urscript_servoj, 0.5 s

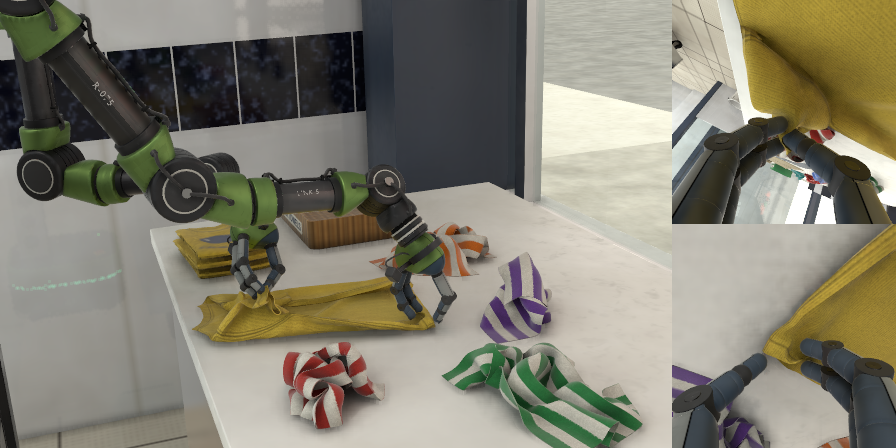R joints -6 24 62 -33 -62 -106, 675 -200 31, 13 12 -98, -57 82 3, 30, tips 0 -25 145, 12 23 146, -12 23 146. L joints -34 -7 103 7 -54 -115, 398 -122 94, -13 -73 -67, 93 15 -34, 0, tips 0 7 146, 12 -5 147, -12 -5 147. Torso joints 721. Base. Camera 135 -1486 644, 27 91 -30, 95 -30 -5
servoj([-0.0979, 0.4206, 1.0783, -0.5727, -1.0742, -1.8473]) # right
rq_move(194) # right
set_thumb([0.000, -0.025, 0.145]) # right
set_index([0.012, 0.023, 0.146]) # right
set_middle([-0.012, 0.023, 0.146]) # right
servoj([-0.5975, -0.1170, 1.8047, 0.1275, -0.9474, -2.0125]) # left
rq_move(255) # left
set_thumb([0.000, 0.007, 0.146]) # left
set_index([0.012, -0.005, 0.147]) # left
set_middle([-0.012, -0.005, 0.147]) # left
set_torso([0.721])
set_base([0.000, 0.000, 0.0000])

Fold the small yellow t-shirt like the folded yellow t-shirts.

servoj([-0.0986, 0.4272, 1.0448, -0.5810, -1.0513, -1.8303]) # right
set_thumb([0.000, -0.025, 0.146]) # right
set_index([0.012, 0.024, 0.147]) # right
servoj([-0.5969, -0.1165, 1.8038, 0.1285, -0.9472, -2.0132]) # left
set_thumb([0.000, -0.018, 0.131]) # left
set_index([0.012, 0.014, 0.137]) # left
set_middle([-0.012, 0.015, 0.136]) # left
set_base([0.000, 0.000, 0.0001])
